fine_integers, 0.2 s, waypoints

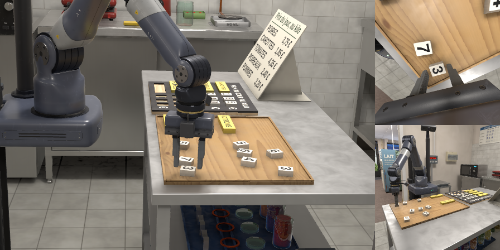R 402 -349 39, 0 0 -100, 97 -23 0, 46. Base. Camera 267 -1739 594, 9 95 -31, 100 -8 4
40213,-34881,3865,24652,19435,17,4586,0,0,0

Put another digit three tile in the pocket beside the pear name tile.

40187,-34854,2954,24647,19432,17,4586,7,-3,2
